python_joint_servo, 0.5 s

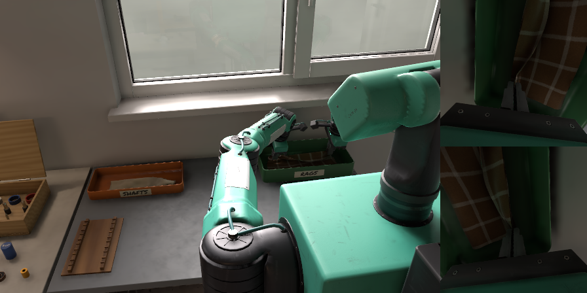R joints 85 28 -100 59 82 -60 -53, 828 -253 45, 34 1 -94, 94 -4 34, 2. L joints 83 -8 -99 29 80 -65 -50, 837 -35 44, 34 1 -94, -94 5 -34, 3. Torso joints 576. Base. Camera -316 307 829, 85 -10 -52, -14 -99 -4
right.servo_j([1.491, 0.492, -1.744, 1.027, 1.424, -1.052, -0.922])
right.gripper.move(0.002)
left.servo_j([1.452, -0.144, -1.732, 0.514, 1.393, -1.128, -0.877])
left.gripper.move(0.003)
torso.move(0.576)
base.move(0.000, 0.000, 0.000)

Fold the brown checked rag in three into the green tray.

right.servo_j([1.498, 0.492, -1.721, 1.025, 1.521, -1.216, -0.968])
right.gripper.move(0.000)
left.servo_j([1.445, -0.154, -1.676, 0.486, 1.464, -1.276, -0.942])
left.gripper.move(0.005)
